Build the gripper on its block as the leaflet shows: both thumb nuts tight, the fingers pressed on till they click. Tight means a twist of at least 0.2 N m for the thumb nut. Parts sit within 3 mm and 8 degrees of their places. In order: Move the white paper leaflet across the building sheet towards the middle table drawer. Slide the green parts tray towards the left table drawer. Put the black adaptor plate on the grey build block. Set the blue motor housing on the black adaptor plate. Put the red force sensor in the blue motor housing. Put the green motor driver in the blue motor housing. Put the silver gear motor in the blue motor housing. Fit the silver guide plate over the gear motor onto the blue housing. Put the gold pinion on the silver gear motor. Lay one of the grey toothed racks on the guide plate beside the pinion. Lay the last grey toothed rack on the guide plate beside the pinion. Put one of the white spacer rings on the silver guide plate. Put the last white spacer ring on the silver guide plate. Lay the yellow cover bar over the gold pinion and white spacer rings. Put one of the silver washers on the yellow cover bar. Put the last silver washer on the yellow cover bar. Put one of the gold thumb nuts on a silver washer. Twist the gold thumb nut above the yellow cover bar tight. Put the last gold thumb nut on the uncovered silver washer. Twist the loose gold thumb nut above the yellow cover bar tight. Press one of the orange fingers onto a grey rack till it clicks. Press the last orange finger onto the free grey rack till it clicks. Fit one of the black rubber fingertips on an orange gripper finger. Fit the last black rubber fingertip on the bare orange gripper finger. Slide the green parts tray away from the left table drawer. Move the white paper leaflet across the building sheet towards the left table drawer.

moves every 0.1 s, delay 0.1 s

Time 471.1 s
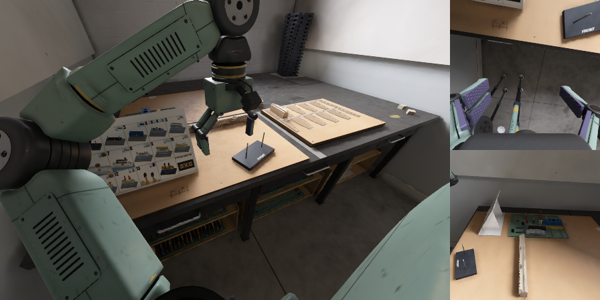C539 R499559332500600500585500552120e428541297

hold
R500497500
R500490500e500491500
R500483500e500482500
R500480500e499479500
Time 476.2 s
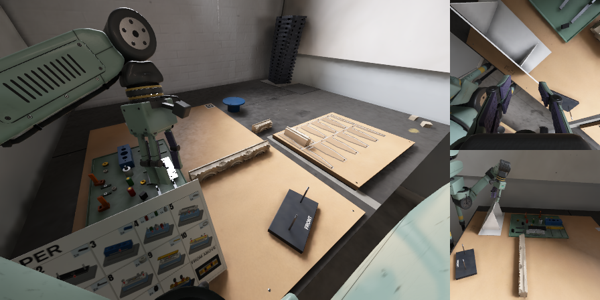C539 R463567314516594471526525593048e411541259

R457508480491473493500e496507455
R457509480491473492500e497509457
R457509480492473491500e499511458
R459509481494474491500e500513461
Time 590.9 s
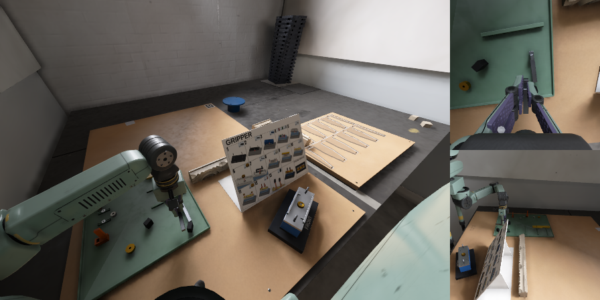C539 R459624325500600500593500538006e400574258

R551491495499514499500
R551492496499514499500
R551492497500514499500
R550493499500514499500
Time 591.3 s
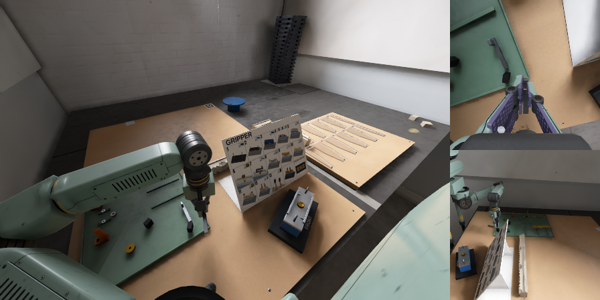C539 R482620323500600500598500517006e405569277

R552493501500515499500
R552494503500515500500
R553494504500515500500
R552495506500514499500
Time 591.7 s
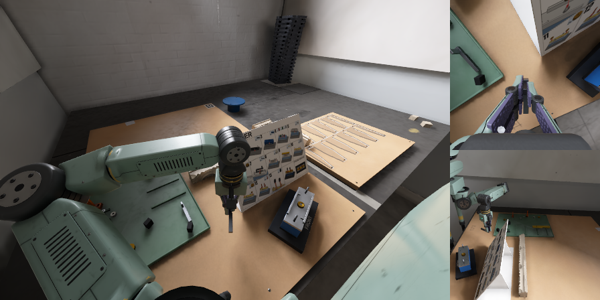C539 R504617323500600500600500495006e418563298

R551496508500514499500
R551496510500515499500
R549497511500514499500
R550498513500514499500
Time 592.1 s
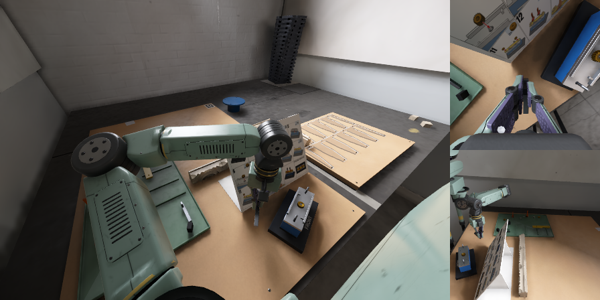C539 R527615327499600500596500473006e438560317

R550498515501514499500
R549499516501514499500
R547500517501514500500
R540500516501512500500
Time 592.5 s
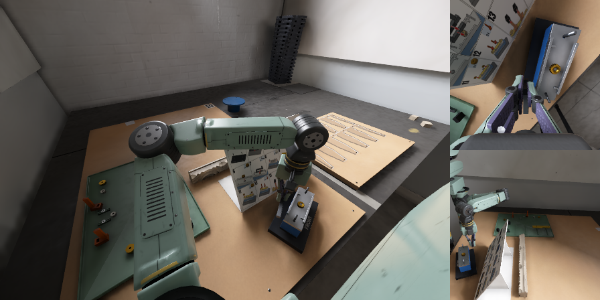C539 R549614333500600499588500453006e459560328

R532501514501509499500
R521503510500506499500
R511504506500503499500
R505502503
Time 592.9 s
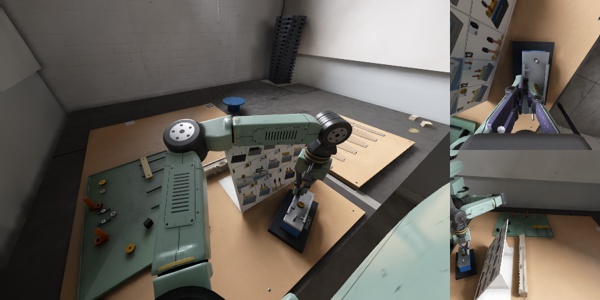C539 R564615338500600500581500441006e474562333

hold
hold
hold
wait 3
R499504500500501501500
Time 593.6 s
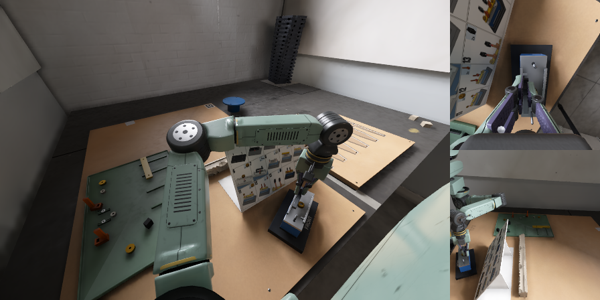C539 R565615339500600500580500440006e475562333

R499508499
R500508499501501500500
R500505500
R499504500
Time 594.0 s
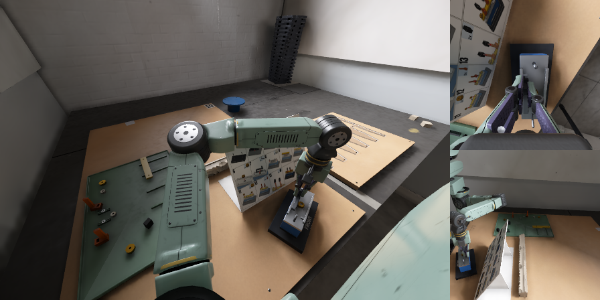C539 R565618339500600500579500439006e475563333

R500505500
R500506500
R500505500
R500502500
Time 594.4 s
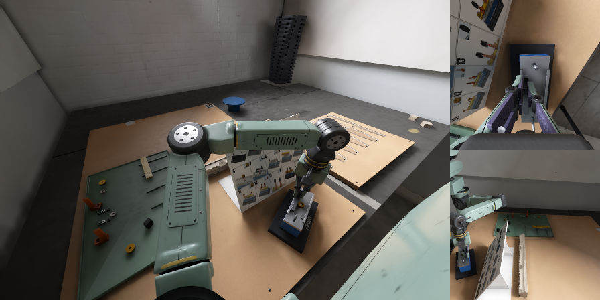C539 R565620339500600501579501439006e475564333

hold
R500500500
hold
R500500500500500500514
R500500500500500500509
hold
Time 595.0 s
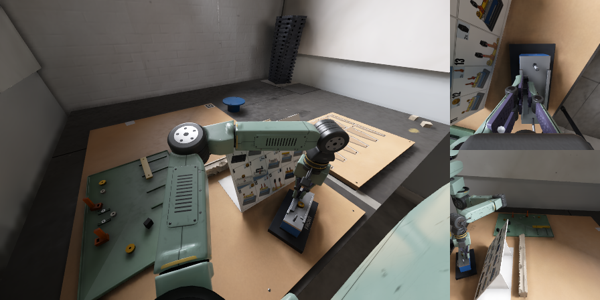C539 R565620339500600501579501439007e475564334

hold
R500499500
R500491500
R499481499
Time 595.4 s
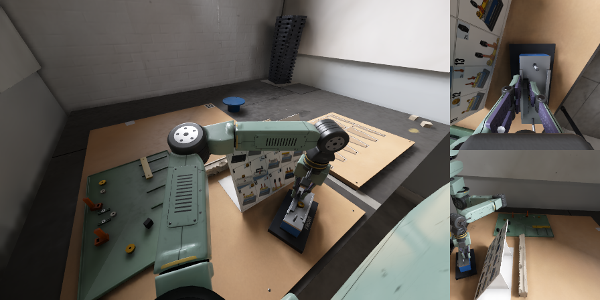C539 R565620339500600501579501439015e475564333

R496472498500499500500
R491469497500497500508
R476478492499492500500
R461492487499487500500
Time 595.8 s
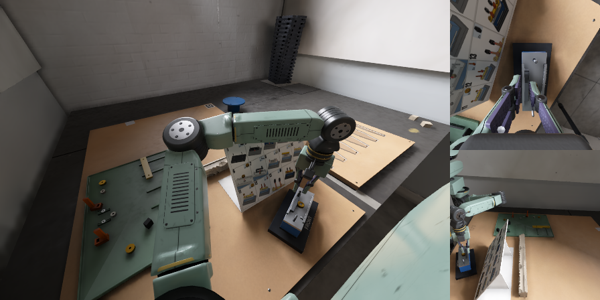C539 R563609338500600501581500441016e473559332

R451501486500485500500
R449505486500484501500
R449506488499484501500
R449507490499483500500
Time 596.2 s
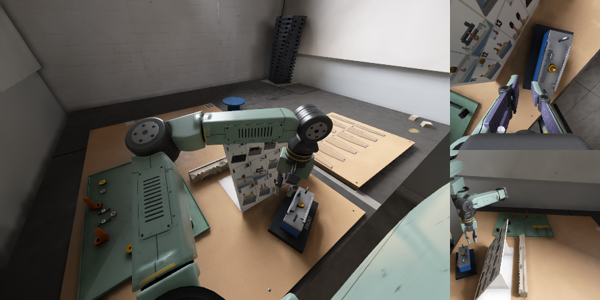C539 R544608332500600501591500459023e454557325

R448509492499483500500
R449509494499484501500
R449510496499484501500
R449511498499484501500
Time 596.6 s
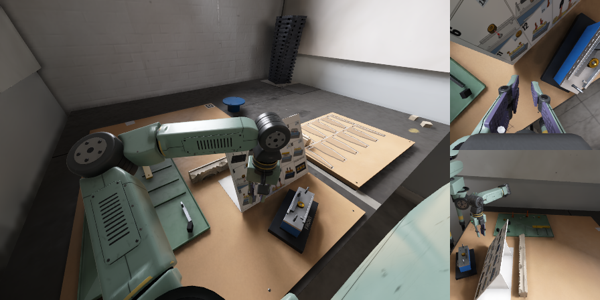C539 R521611328500600501599500483023e432560312

R449512501499483501500
R448512503499483501500
R449513505500484500500e469509456
R450514507500484500500
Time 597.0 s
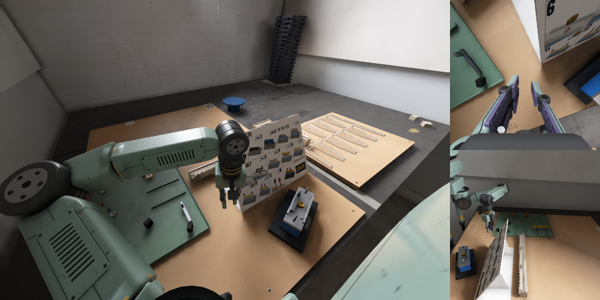C539 R498616328500600500600500509023e415565295

R451514509500484501500
R451515511500484501500
R452515513500485501500
R455515514500486501500
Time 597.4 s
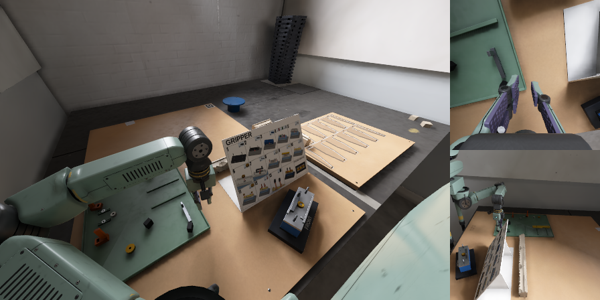C539 R476623332500600500594500533023e405570277

R460514513500487501500
R468511511500490500500
R478508509500493500500
R487506505500496501500
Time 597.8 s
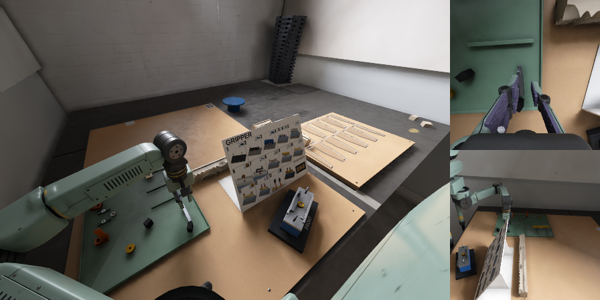C539 R458629338501600499586500550023e401574268

R495503502
hold
hold
hold
hold
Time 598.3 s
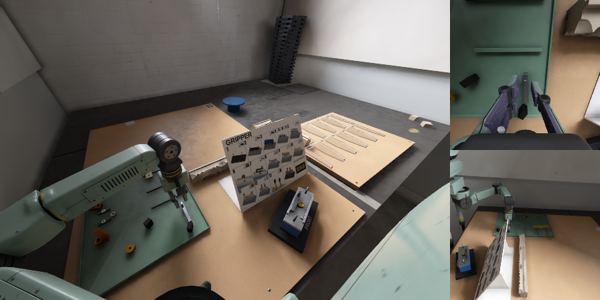C539 R455631339500600499585500553023e401575267

R500508500501499500500
R500515500
R500517500501499499500
R500514500
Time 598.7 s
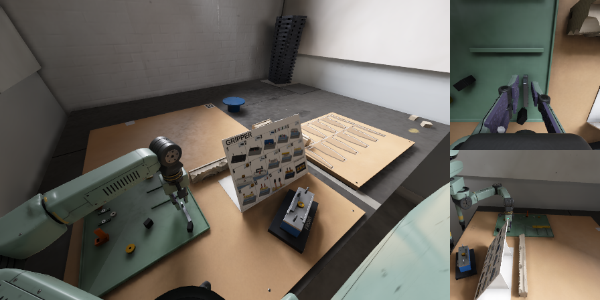C539 R455635339500600500584500554023e401576266

R500511500
R500506500
R500503500
hold
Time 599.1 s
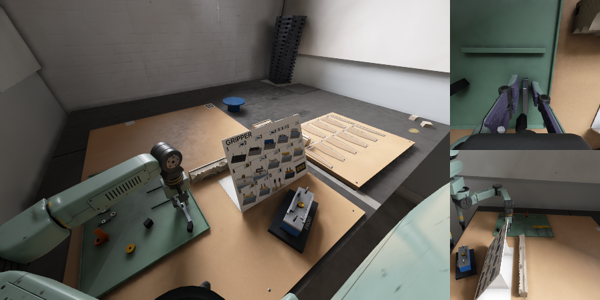C539 R455639339501600501584499555023e401579266

hold
R500500500500500500477
hold
hold
hold
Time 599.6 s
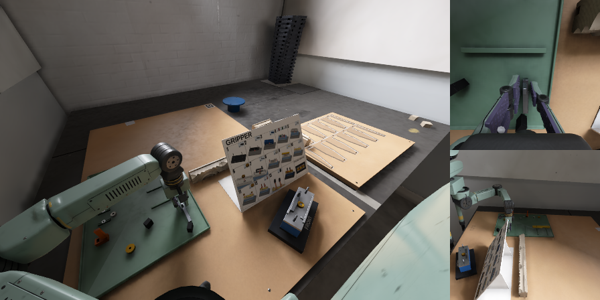C539 R455639339501600501584499555017e401579266

hold
hold
hold
hold
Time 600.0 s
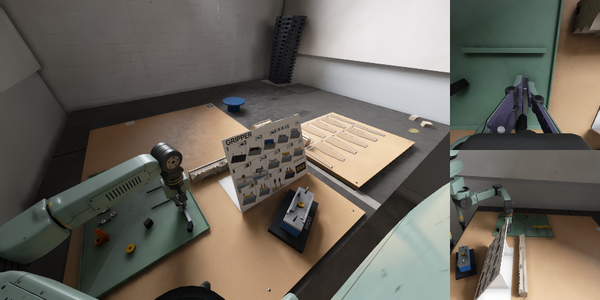C539 R455639339501600501584499555007e401579266

hold
hold
R500490500
R500479500
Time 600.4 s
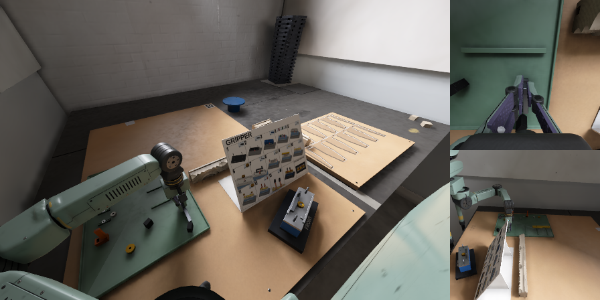C539 R455639339501600501584499555006e401579266

R502470500500499500500
R507465499500497500500
R522469496499489500500
R538476494499481500500
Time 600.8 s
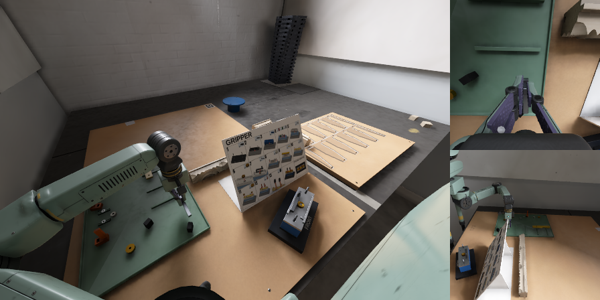C539 R456627339501600501583499556006e401573266

R550483492500475500500
R556487491500472500500
R559489490500470500500
R558491491500470499500
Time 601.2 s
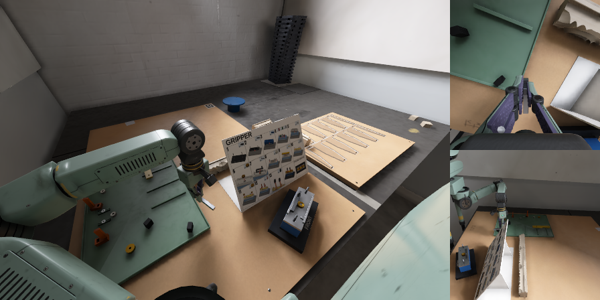C539 R477618335500600501557500582006e407562278

R559492490500470499500e528486541
R560492490500470499500e532494546
R559492491500470499500e535499547
R560491490500469499500e539504548
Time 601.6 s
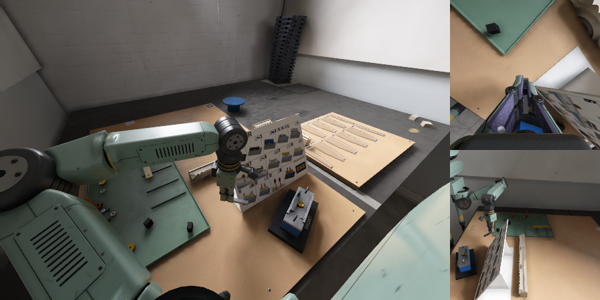C539 R503615331499600501515499599006e420553296

R561492490500469499500e546503546
R559492490500470499500e549498539
R558490490500470499500e552501536
R558489491500470499500e554497529
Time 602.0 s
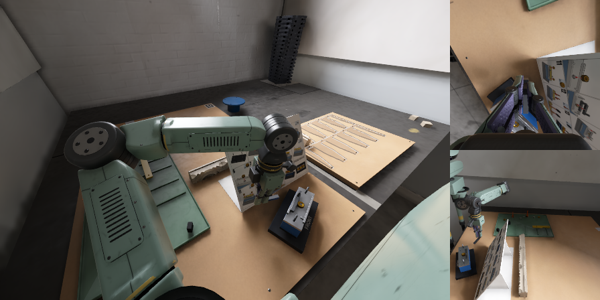C539 R529611327499600500469499595006e440553316

R557493491500470499500e555497524
R554499491500472499500e553501520
R543509493500478499500e542503514
R532517495500483499500
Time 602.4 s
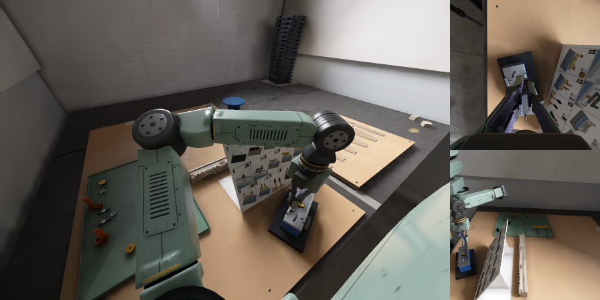C539 R554608323499600500432499573006e465553327

R518517497500490499500
R507513499500496499500
R501508500
hold
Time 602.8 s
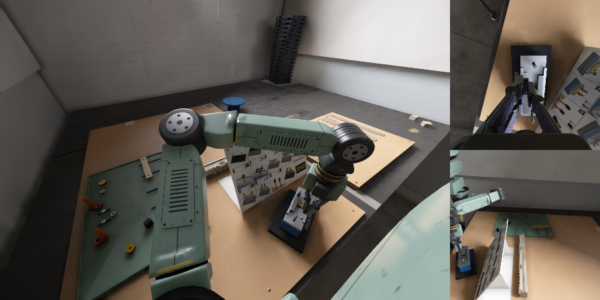C539 R563615321499600499420500560006e474554330

R500500501
hold
hold
hold
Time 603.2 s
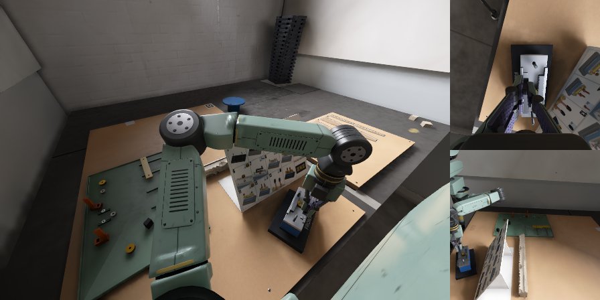C539 R564615321499600499420500560006e474554330

hold
R500503500501500500500
R499507501501500499500
R499507501501500499500
R500506501
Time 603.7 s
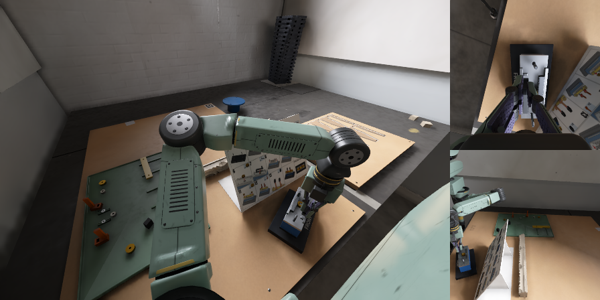C539 R563617322500600500420500560006e473555330

R500505500
R500505500
R500504500
R500503500
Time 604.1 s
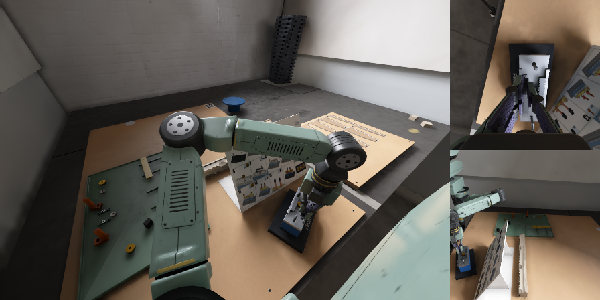C539 R563620322500600501420500560006e473556331

R500502500
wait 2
R500501500500500500515
R500501500500500500509
hold
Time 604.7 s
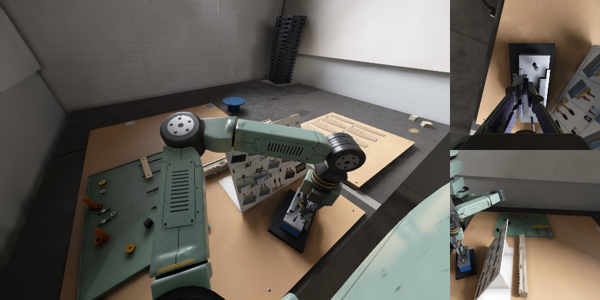C539 R563620322500600501420500560006e473556331

hold
hold
hold
R500495500
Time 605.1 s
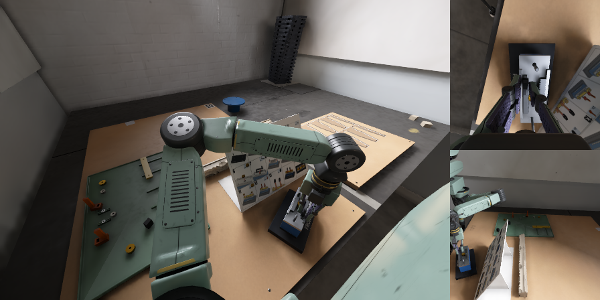C539 R563621322500600501420500560015e473556331

R500485500
R497475500500499500500
R492469500e493498498
R478474501500498500519e480507498
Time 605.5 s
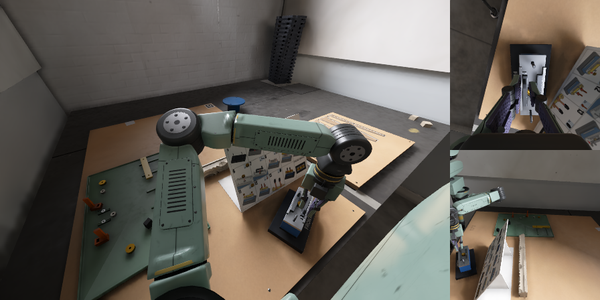C539 R562613322500600501420500560015e472553330

R459488503500495500500e460510493
R444499504500493500500
R439504504499493501500
R438506504499493501500
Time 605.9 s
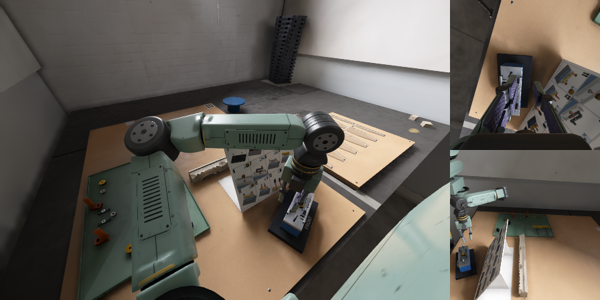C539 R543608323501600501416500554034e456557326

R438507503500493501500
R438507503500493501500
R439507503499493501500e448521461
R438508504499493501500e451522456
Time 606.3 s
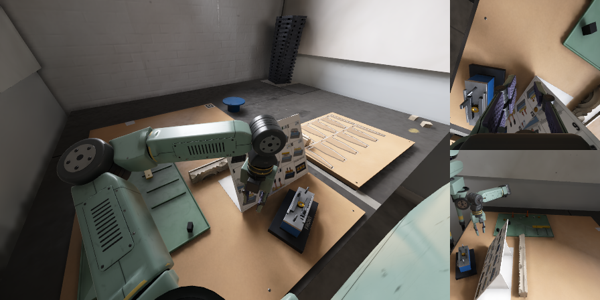C539 R516611324501600501410500544034e431562312

R439509504500493501500e456503445
R439509504500493501500e463499442
R437509504500493501500e467508442
R439510503500493500500e474511444
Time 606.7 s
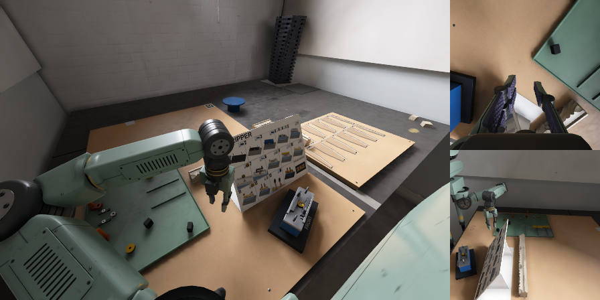C539 R489614326500600501406500534034e411567289

R440510503500493501500e481501445
R439510504500493501500e486501448
R440511504500493501500
R440512504500493501500
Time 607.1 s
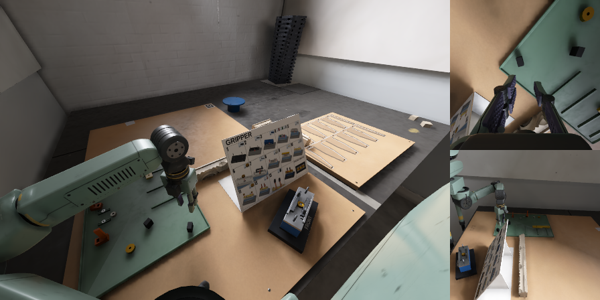C539 R462619327501600501403500524034e401570264

R439512504500493501500
R440512504500493501500
R439513504500493501500
R439514504500493500500
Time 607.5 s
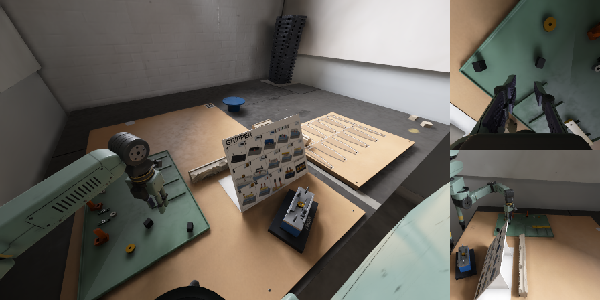C539 R435624329500600500401500513034e399575248

R440514504500493501500
R440514504500493501500
R442515504500493501500
R449514504500494501500
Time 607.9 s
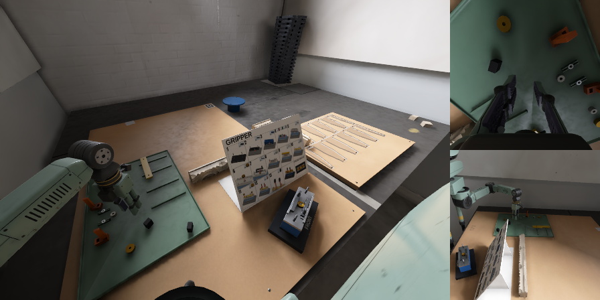C539 R409630330501600500400501503034e399579241

R456511504501495501500
R467508503501496501500e500506501
R479506502e499506503
R489503502500499501500
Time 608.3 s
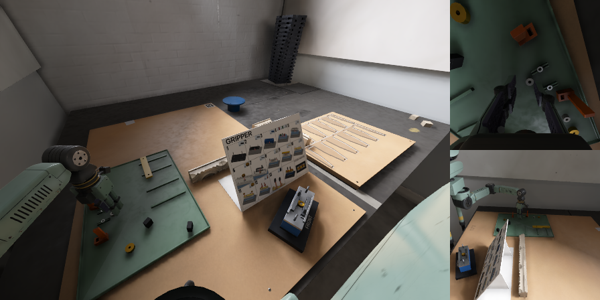C539 R391633331501600500400501496034e399581241

R496501501
hold
hold
hold
hold
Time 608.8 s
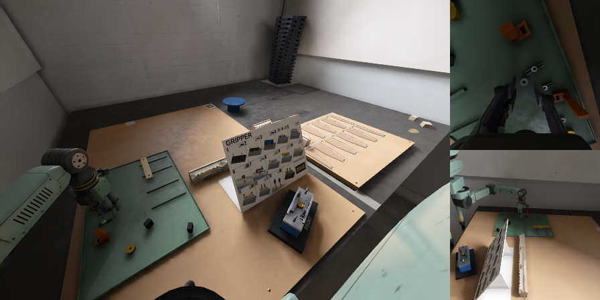C539 R389636331500600500400500495034e398584241

hold
R501505500
R502510500
R501512500
R500510500
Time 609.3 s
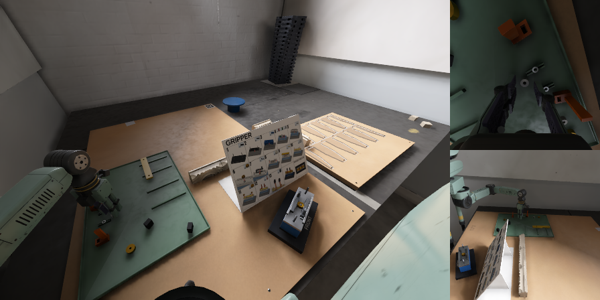C539 R390638331500600500400500495034e398585241

R500508500
R500505500
R500502500
hold
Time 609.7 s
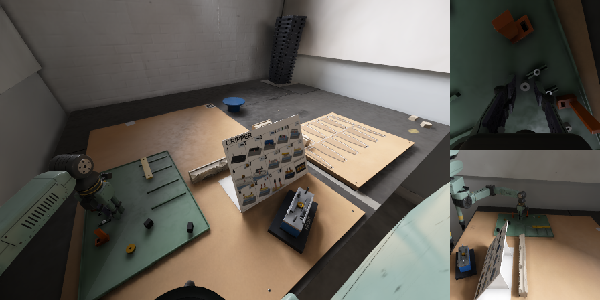C539 R390642331500600500400500495034e398586241

R500500500499500500473
hold
hold
hold
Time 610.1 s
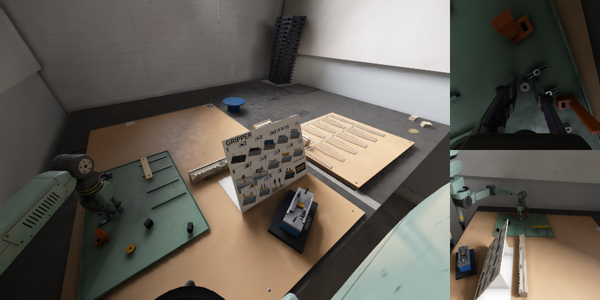C539 R390642331500600500400500495028e398586241

hold
hold
hold
hold
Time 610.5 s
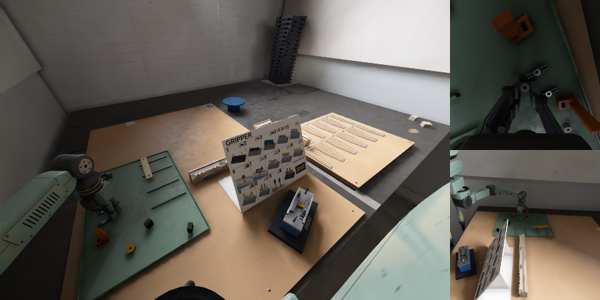C539 R390642331500600500400500495016e398586241

hold
hold
R500490500
R503480499
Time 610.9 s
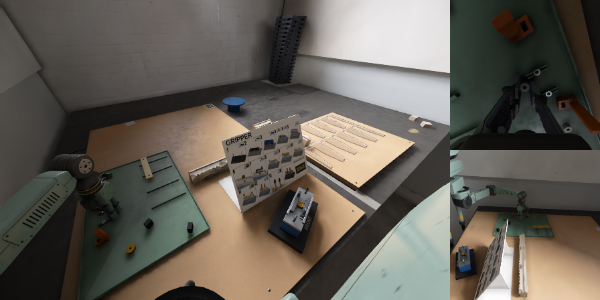C539 R390642331500600500400500495016e398586241

R513473498
R525473496500499500500
R538479494500498500500
R549486493500497499500
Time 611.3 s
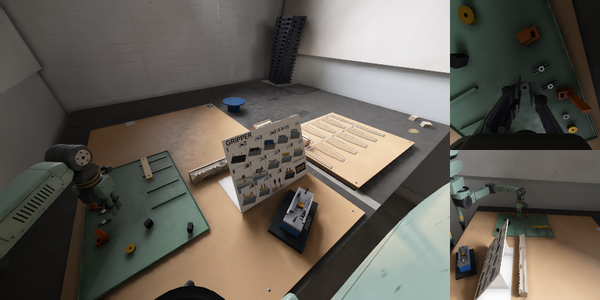C539 R396631330499600500400499495015e399581240

R553490493500497499500
R553491494499497499500
R555491495499497499500
R555491495499497499500e500495514
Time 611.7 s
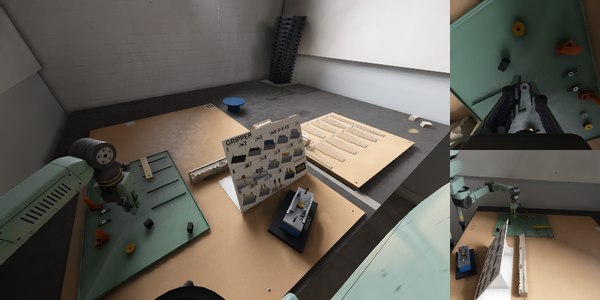C539 R418626327499600500400499490015e399577240

R554491496500497499500
R556492497500497499500
R555492499500497499500
R555492499500497499500
